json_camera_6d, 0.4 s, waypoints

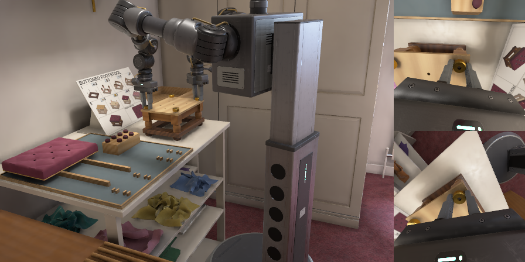R 6 -167 1769, 4 94 33, 68 22 -70, 29. L -232 -117 1647, 3 94 33, -80 -18 58, 29. Base. Camera 575, -3 -94 -33
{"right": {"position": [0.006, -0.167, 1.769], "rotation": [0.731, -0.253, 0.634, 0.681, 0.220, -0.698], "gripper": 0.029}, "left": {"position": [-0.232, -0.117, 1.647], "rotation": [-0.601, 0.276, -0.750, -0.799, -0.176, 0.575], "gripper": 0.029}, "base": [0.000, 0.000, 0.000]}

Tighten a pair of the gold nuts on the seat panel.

{"right": {"position": [0.005, -0.168, 1.768], "rotation": [0.991, 0.012, -0.132, -0.128, 0.335, -0.933], "gripper": 0.043}, "left": {"position": [-0.232, -0.118, 1.646], "rotation": [-0.998, 0.046, -0.040, -0.053, -0.330, 0.942], "gripper": 0.044}, "base": [0.000, 0.000, 0.000]}
